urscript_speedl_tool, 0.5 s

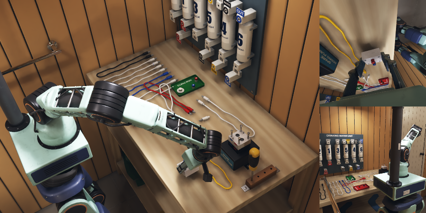R 5 1130 826, -24 89 39, -86 -1 -51, 57. Base. Camera 2037, -6 70 71, 100 9 0

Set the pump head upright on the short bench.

speedl(in_tool([0.034, -0.001, 0.045, 0.02, -0.55, 0.00]), a=5)
rq_move(167)
set_base([0.000, 0.000, 0.000])
